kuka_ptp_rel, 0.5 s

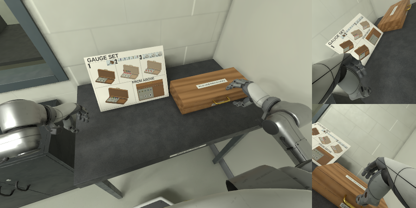R joints -29 39 21 132 46 -33 3, 453 -506 181, 59 5 -80, 80 6 60, 58, tips 13 14 135, 25 88 136, 6 88 136, -12 89 131. L joints 50 69 -73 135 36 -54 55, 527 178 151, -1 0 -100, -82 57 0, 36, tips 14 -24 134, 25 -77 135, 6 -77 136, -11 -77 131. Torso joints 836. Base. Head -18 50. Camera 127 -24 670, 61 -20 -77, -31 -95 0

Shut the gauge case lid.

R: PTP_REL {A1 -0.10, A2 1.28, A3 0.67, A4 0.91, A5 0.45, A6 -1.59, A7 1.37}
R: GRIP(58.4)
L: GRIP(36.0)
